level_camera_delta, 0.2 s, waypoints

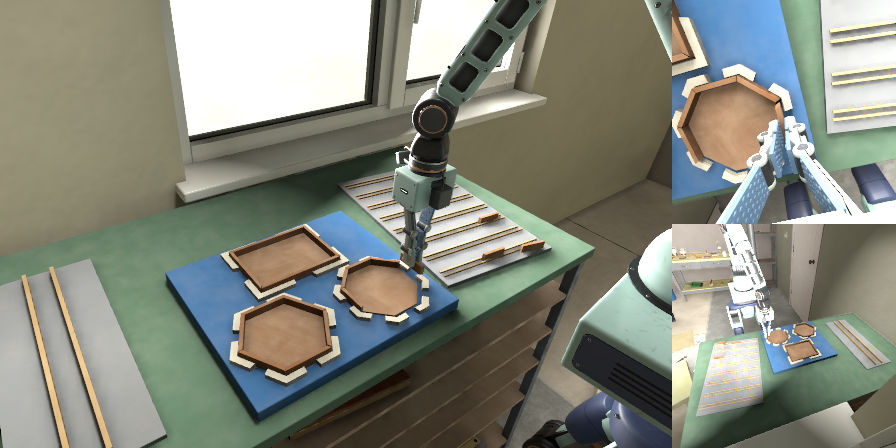R 169 540 724, 0 100 0, 81 0 59, 5. Base. Camera 620, 2 55 83, 100 -4 0

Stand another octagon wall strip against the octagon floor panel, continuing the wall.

R501508500500500500495 B500500500
